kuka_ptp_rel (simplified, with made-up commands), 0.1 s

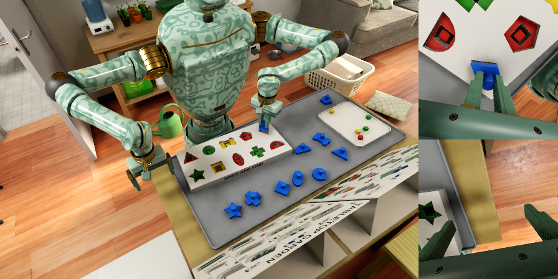R joints 151 73 -146 116 -110 91 -172, 439 -399 122, 0 0 -100, 1 -100 0, 110. L joints 103 30 -100 127 114 -99 60, 381 86 78, -1 -1 -100, -92 -38 1, 17. Torso joints 219. Base. Camera 959 -399 789, -63 26 -73, 46 88 -9

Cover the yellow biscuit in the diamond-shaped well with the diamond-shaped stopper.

L: PTP_REL {A1 -0.30, A2 0.26, A3 -0.03, A4 0.04, A5 -0.28, A6 -0.02, A7 -0.68}
L: GRIP(0.2)
